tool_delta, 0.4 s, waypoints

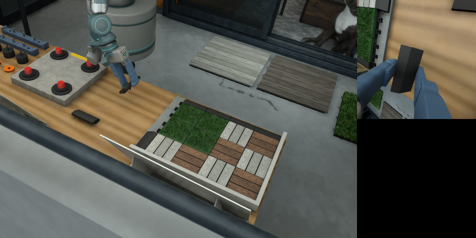R -139 841 1079, 38 91 -20, -80 42 42, 42. Base. Camera 919, 6 68 73, 100 -8 0

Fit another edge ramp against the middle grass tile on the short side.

R501499502500500500490 B513575500
